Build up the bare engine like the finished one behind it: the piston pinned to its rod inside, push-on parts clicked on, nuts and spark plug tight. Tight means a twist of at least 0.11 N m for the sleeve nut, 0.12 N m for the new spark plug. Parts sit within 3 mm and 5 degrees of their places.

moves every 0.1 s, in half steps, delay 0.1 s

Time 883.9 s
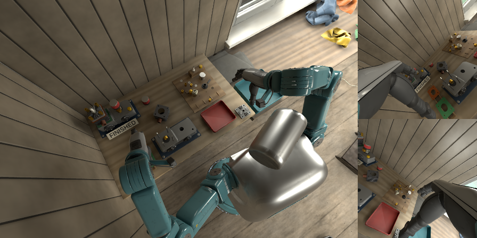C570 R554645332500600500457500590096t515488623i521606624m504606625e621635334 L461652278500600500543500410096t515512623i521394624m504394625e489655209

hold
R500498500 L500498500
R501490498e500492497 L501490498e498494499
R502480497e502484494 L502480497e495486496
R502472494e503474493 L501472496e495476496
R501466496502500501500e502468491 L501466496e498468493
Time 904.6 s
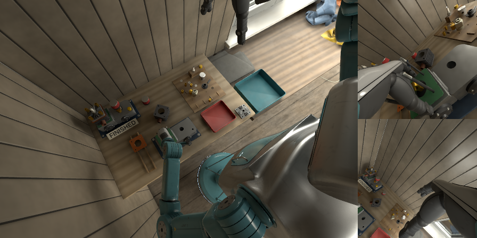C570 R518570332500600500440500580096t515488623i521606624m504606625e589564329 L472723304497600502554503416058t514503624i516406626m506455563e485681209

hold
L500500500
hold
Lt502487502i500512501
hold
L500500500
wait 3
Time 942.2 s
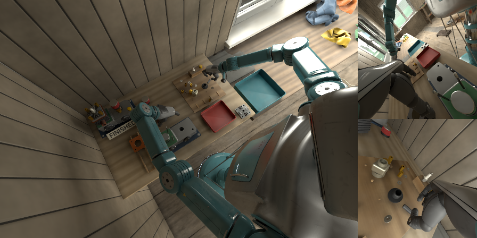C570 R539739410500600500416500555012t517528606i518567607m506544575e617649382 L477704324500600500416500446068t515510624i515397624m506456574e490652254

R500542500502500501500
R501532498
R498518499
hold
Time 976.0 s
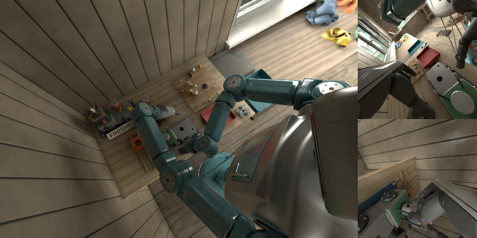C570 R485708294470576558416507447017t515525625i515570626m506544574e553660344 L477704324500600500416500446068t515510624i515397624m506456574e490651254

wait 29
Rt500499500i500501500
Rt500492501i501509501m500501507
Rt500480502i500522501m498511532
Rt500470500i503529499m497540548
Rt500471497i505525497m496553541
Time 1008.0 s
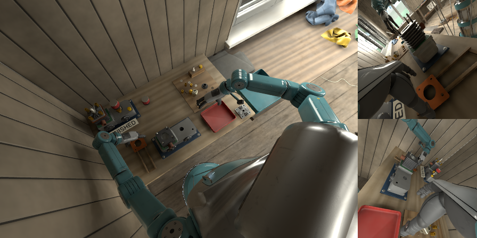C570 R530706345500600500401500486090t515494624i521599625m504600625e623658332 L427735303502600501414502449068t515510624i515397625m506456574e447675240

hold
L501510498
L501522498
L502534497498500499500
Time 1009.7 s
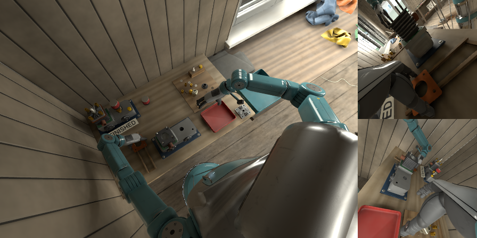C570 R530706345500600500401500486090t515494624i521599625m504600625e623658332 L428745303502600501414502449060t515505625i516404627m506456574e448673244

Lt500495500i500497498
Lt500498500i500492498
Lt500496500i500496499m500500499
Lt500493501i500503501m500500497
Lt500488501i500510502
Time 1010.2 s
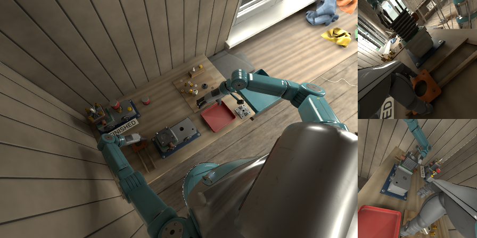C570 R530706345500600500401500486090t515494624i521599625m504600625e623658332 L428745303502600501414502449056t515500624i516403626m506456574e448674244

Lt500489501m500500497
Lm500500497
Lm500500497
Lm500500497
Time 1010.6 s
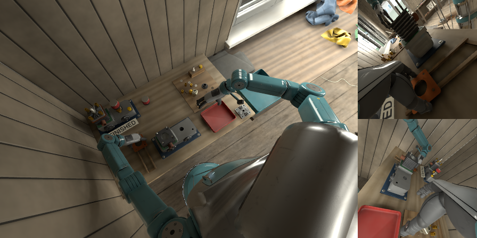C570 R530706345500600500401500486090t515494624i521599625m504600625e623658332 L428745303502600501414502449052t515497625i515405627m506456570e448673244

Lm500500497
L500498500m500500497
L500484500
L500464500m500500497
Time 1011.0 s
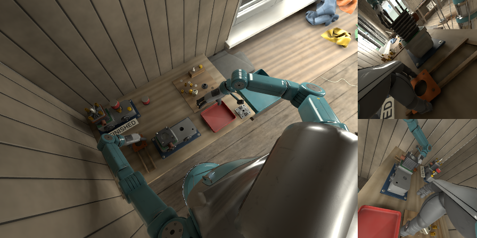C570 R530706345500600500401500486090t515494624i521599625m504600625e623658332 L428745303502600501414502449051t515497625i515405627m507456566e448674244

L500432500
L500406500t500495500i500503500m500499498
L500392500i500503499
L503410500t500503499i500490497m500500511
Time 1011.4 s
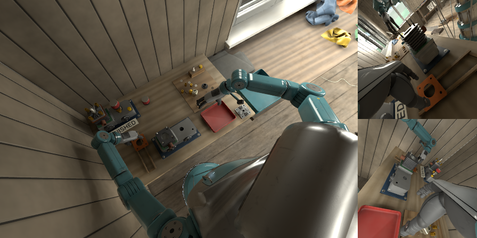C570 R530706345500600500401500486090t515494624i521599625m504600625e623658332 L428729303502600501414502449038t515488625i516414628m507456563e447676238

L501452498t500501499i500491497
Lt500499499i500495498
Li500502499
L500500500t500496500i500505500
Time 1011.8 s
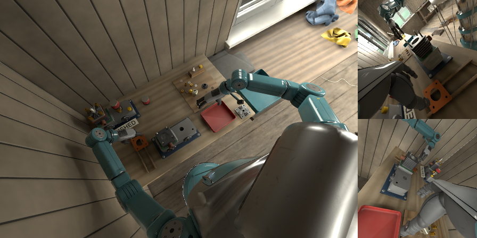C570 R530706345500600500401500486090t515494624i521599625m504600625e623658332 L428720302502600501414502449041t515488624i516407625m507456574e445675236

Lt500496500i500506500
Li500506500
Lt500498500i500505500
Lt500498500i500505500
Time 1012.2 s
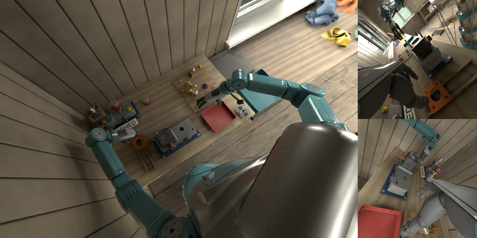C570 R530706345500600500401500486090t515494624i521599625m504600625e623658332 L428720302502600501414502449034t515484624i516414625m507456575e445675236

Lt500498500i500506500
Lt500498500
Lt500497500i499505500
Lt500497500i499505500
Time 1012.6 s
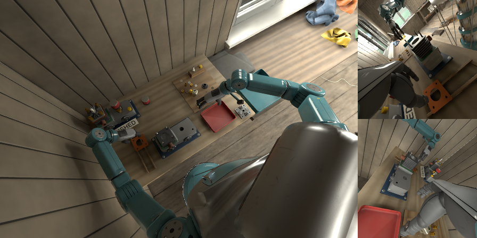C570 R530706345500600500401500486090t515494624i521599625m504600625e623658332 L428720302502600501414502449029t515482624i516420625m507456575e445675236

Lt500497500i500505500
Lt500496500i500505500
Lt500496500i500505500
Lt500496500i500505500
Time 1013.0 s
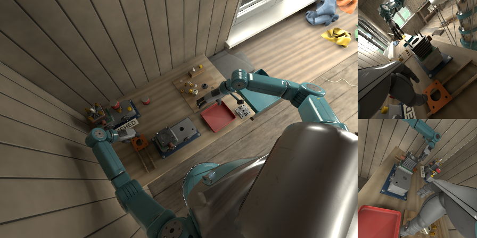C570 R530706345500600500401500486090t515494624i521599625m504600625e623658332 L428720302502600501414502449022t515478624i515427625m507456575e445675236

Lt500496500i500505500
Lt500496500i500505500
Lt500496500i500505500
Lt500495500i500505500
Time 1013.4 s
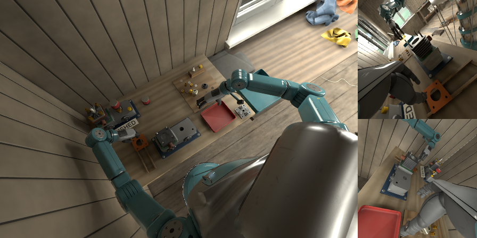C570 R530706345500600500401500486090t515494624i521599625m504600625e623658332 L428720302502600501414502449015t515474625i515432625m507456575e445675236

Lt500495500i500505500
Lt499496500i500505500
Lt500495500i501505500
Lt500495500i501505500
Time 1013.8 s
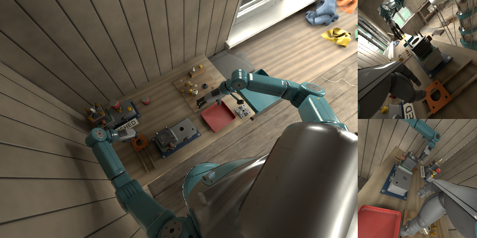C570 R530706345500600500401500486090t515494624i521599625m504600625e623658332 L428720302502600501414502449006t515468625i515438626m507456575e445675236

Lt500495500i501505500
Lt500495500i500505500
Lt500495500i500505500
Lt500495500i501505500
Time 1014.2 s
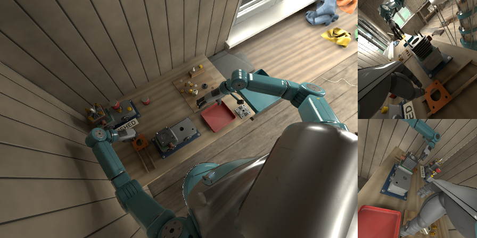C570 R530706345500600500401500486090t515494624i521599625m504600625e623658332 L428720302502600501414502449000t515462625i516444626m507456575e445675236

Lt500498499i501503499
Lt500493498i501507498m500500499
Lt501489496i502511496m500500497
Lt500492498i501508498
Lt500496499i500504499m500500497
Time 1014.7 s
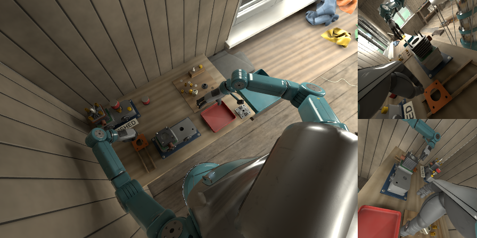C570 R530706345500600500401500486090t515494624i521599625m504600625e623658332 L428720302502600501414502449000t515458624i517448626m507456573e445675236

L502510501t500505501i499496501m500500499
L503522502t500527503i498473503m500500501
L505542504t500547500i497454500m500500503
L508558506t500546497i499452497
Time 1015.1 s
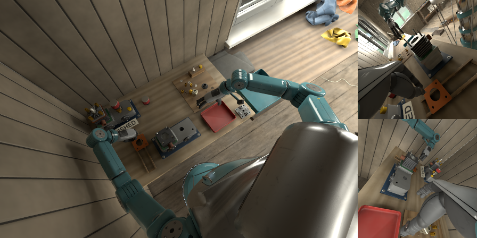C570 R530706345500600500401500486090t515494624i521599625m504600625e623658332 L428723303502600501414502449002t515466626i516443627m507456571e445676237

L508556506500498503500
L505542504i501485496
L503526502t500504499
L502514501
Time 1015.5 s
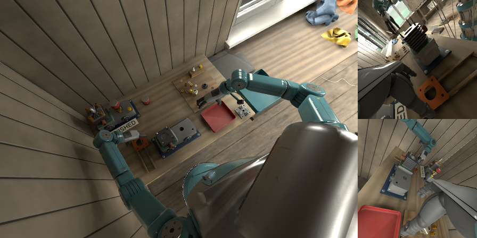C570 R530706346500600500401500486090t515494624i521599625m504600625e623658332 L430733304501600501415501448068t515510623i515398625m507456574e448677238

L502506501i500497499
hold
hold
hold
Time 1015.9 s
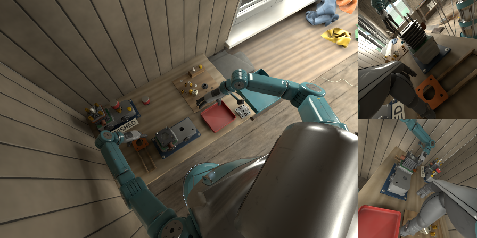C570 R530706345500600500401500486090t515494624i521599625m504600625e623658332 L430735304501600501415501448070t515511623i515398625m507456574e448677239

hold
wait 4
L497516498501500498500
L495534496
L494544498
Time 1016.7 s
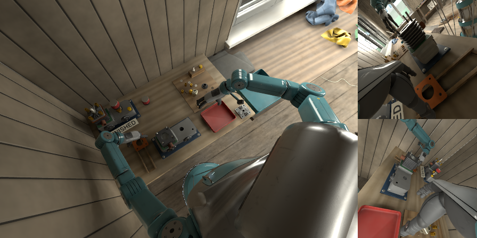C570 R530706345500600500401500486090t515494624i521599625m504600625e623658332 L430737303502600501415502448070t515511623i515397625m507456574e448677239

L496542499500502500500
L500532500
L502518501500500500500
hold
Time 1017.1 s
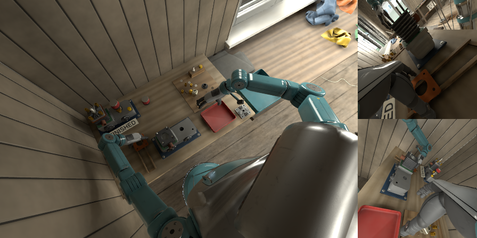C570 R530706346500600500401500486090t515494624i521599625m504600625e623658332 L429745303502600501414503449070t515511623i515397625m507456574e448675243

hold
hold
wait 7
Lt500492501i500506501
Li500506501
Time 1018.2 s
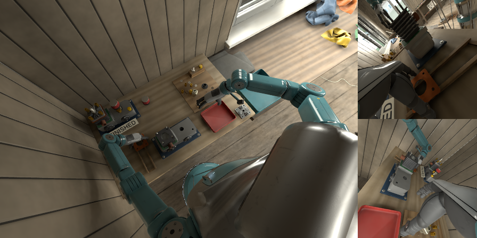C570 R530706345500600500401500486090t515494624i521599625m504600625e623658332 L429745303502600501414502448070t515511623i515397625m507456574e448675243

Lt500493500i500504500
Lt500495500i500494498
Lt500495500i500492498
Lt500494500
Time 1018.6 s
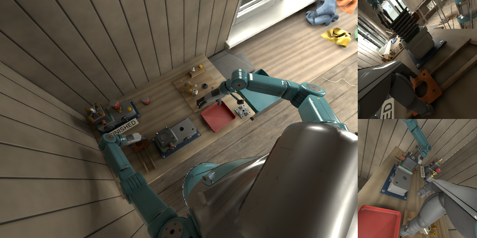C570 R530706345500600500401500486090t515494624i521599625m504600625e623658332 L429745303502600501414502448057t515502624i515406627m507456574e448675243

Lt500494500
Lt500494500
Lt500494500
Lt500494500
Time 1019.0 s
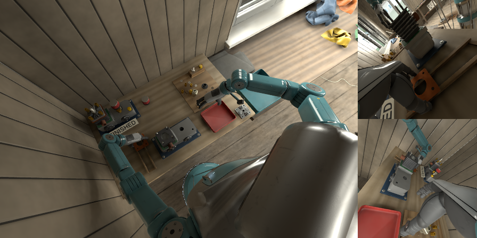C570 R530706345500600500401500486090t515494624i521599625m504600625e623658332 L429745303502600501414502448054t515497624i515399625m507456574e448675243

Lt500495500
Lt500497500i500503501
Lt500494500i500509502m500500498
Lt500489500i500514503m500500497
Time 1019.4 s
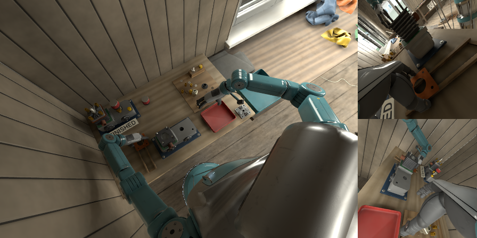C570 R530706345500600500401500486090t515494624i521599625m504600625e623658332 L429745303502600501414502448050t515492624i515398625m507456574e448675243

Li500512503m500500497
Lt501487500i500511502m500500497
Lt501490499m500500497
L500502500m500500497
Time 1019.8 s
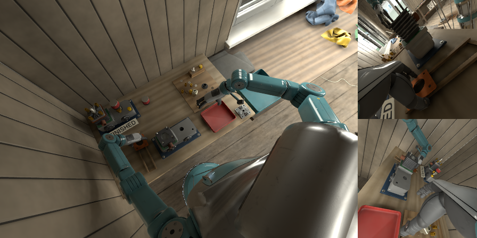C570 R530706345500600500401500486090t515494624i521599625m504600625e623658332 L429745303502600501414502448042t515487624i515405627m507456570e448675243

Li500508501m500500497
L500502500i500509501m500500497
Lt500492499i500508500m500500497
Lm500500497
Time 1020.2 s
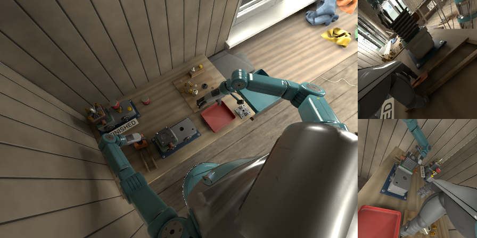C570 R530706345500600500401500486090t515494624i521599625m504600625e623658332 L429745303502600501414503448036t516483624i515409627m507456567e448674244

Lm500500497
Lt500491499i501506500m500499498
Li500506499
hold
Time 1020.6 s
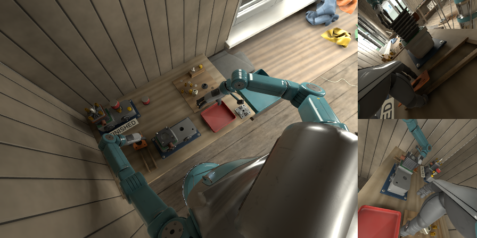C570 R530706345500600500401500486090t515494624i521599625m504600625e623658332 L429745303502600501414503448031t515480624i515413627m507456563e448674244

Lt500493499i500507499
Lt501491499i501509500
Lt501490499i501510500
hold
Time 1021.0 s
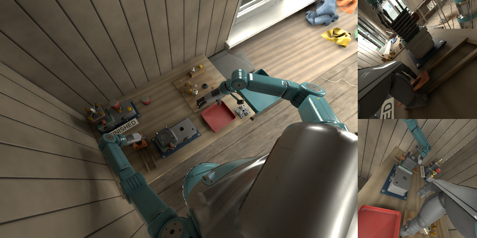C570 R530706345500600500401500486090t515494624i521599625m504600625e623658332 L429745303502600501414502448031t515479624i515413626m507455563e448674244

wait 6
L500496500
L500490500
L500478500
L501472498
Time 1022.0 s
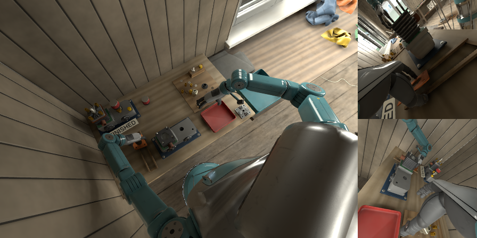C570 R530706346500600500401500486090t515494624i521599625m504600625e623658332 L429744303502600501414502448030t516479624i515413626m507455563e448675243

L501472498
L500476500
L500484500
L500492500
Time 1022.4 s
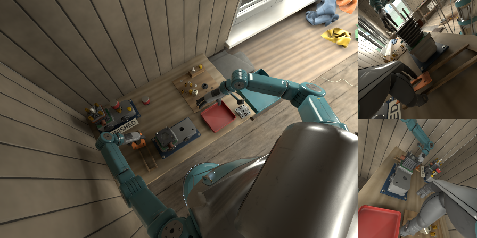C570 R530706345500600500401500486090t515494624i521599625m504600625e623658332 L429739303502600501414502448030t515479624i515413626m507455563e448676240

hold
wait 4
L496504499
L494510498
L492516494
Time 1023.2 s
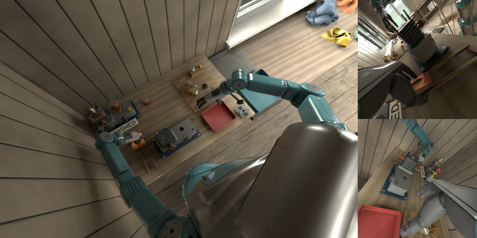C570 R530706345500600500401500486090t515494624i521599625m504600625e623658332 L429738303502600501414502448030t515479624i515413626m507455563e448676240

L492518494499500502500
L491518495
L493516497
L497514498
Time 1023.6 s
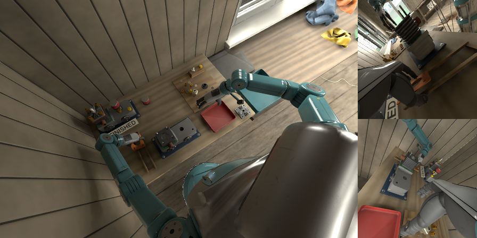C570 R530706345500600500401500486090t515494624i521599625m504600625e623658332 L427742302502600501414502448030t516479624i515413626m507455563e447675241

L498512499
L500508500
L500506500
hold
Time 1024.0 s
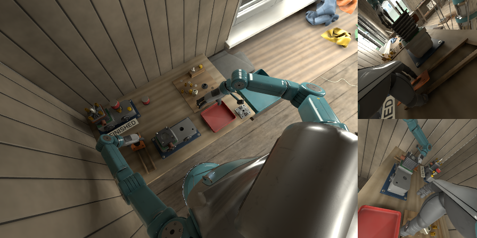C570 R530706345500600500401500486090t515494624i521599625m504600625e623658332 L426745302502600501414502448030t516479624i515413626m507455563e447674243

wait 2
Lt500495499i500505500
Lt501500500i500501500
Lt500501500i500499500
Lt500502500i500499500
Lt500502500i500498500
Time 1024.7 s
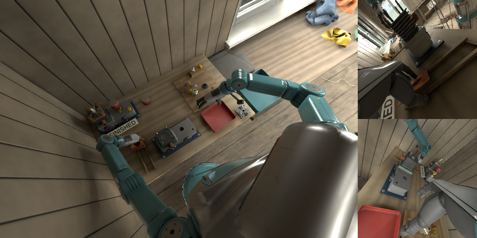C570 R530706345500600500401500486090t515494624i521599625m504600625e623658332 L427745302501600501414502448033t516480624i515411626m507455563e447674243

Lt500503500i500497500
Lt500514500i500491500m500501504
Lt499522500i500487498m500501506
Lt499524500i500488498m500500506
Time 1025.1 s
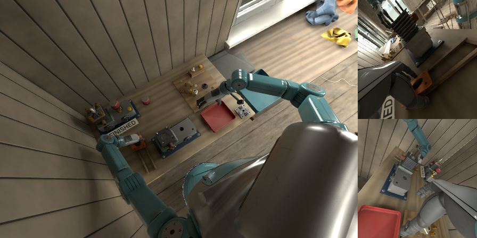C570 R530706345500600500401500486090t515494624i521599625m504600625e623658332 L427745302501600501414502448044t516489624i515403626m507456565e447674243

Lt500520498i501492498m500500506
Lt500511498i500497499m500500505
Lt500504499m500501504
hold
